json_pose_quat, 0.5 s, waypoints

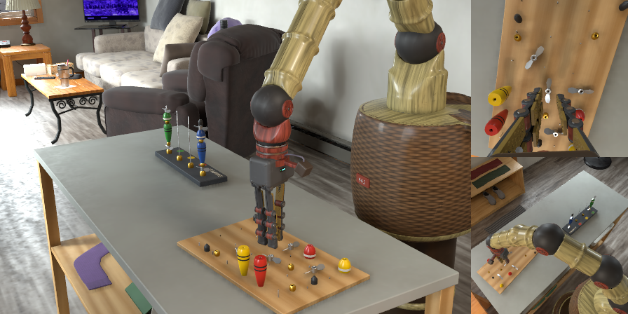R 631 295 72, -1 -1 -100, -89 -46 1, 24. Base. Camera 1148 1339 628, -37 -88 -31, -92 39 -3
{"arm": {"position": [0.631, 0.295, 0.072], "rotation": [0.006, 0.853, -0.521, 0.000], "gripper": 0.024}, "base": [0.000, 0.000, 0.000]}

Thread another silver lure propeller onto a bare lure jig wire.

{"arm": {"position": [0.634, 0.292, 0.035], "rotation": [0.002, 0.858, -0.514, 0.000]}}
